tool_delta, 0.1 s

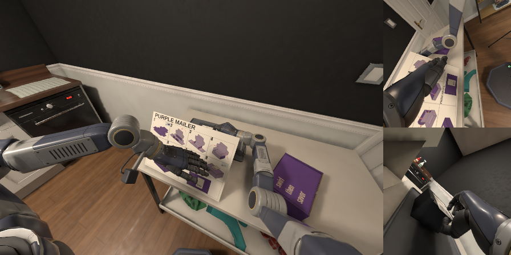R 152 538 581, -49 67 56, -65 -71 29, 10, tips 17 29 107, 18 65 108, 6 43 74, -10 41 66, -21 39 60. L -48 417 227, 0 100 0, -100 0 -7, 30, tips 55 -104 74, 27 -144 97, 4 -153 102, -17 -145 97, -40 -123 85. Base. Head 3 40. Camera 615, 0 65 76, 100 0 0

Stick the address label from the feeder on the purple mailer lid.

R500500500500500500497t500501500i500495500m500500500r500500500l500500501 L500500500500500500501t501500499i501500500m501500500l500500500 B500500500
